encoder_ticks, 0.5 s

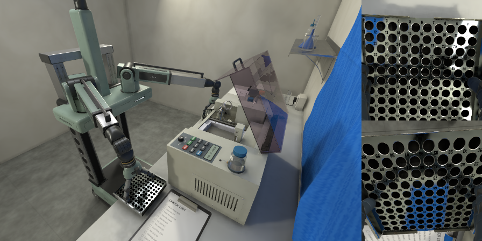R joints 17 76 70 6 -65 -109, 555 -302 55, 21 3 -98, 0 100 4, 126, tips 0 -76 140, 12 83 143, -12 83 143. L joints 40 80 246 10 -82 -25, 571 558 54, 9 -15 -98, -95 -30 -4, 126, tips 0 76 141, 12 -83 143, -12 -83 144. Torso joints 685. Camera 996 -640 760, -45 72 -53, 85 53 1
2244,2909,70,2117,1310,808,126,0,-76,140,12,83,143,-12,83,143,2508,2954,246,2164,1121,1767,126,0,76,141,12,-83,143,-12,-83,144,685

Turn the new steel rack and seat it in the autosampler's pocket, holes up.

2245,2921,67,2119,1297,808,126,0,-122,101,12,106,119,-12,108,116,2509,2964,243,2165,1113,1768,126,0,122,101,12,-108,116,-12,-108,115,686
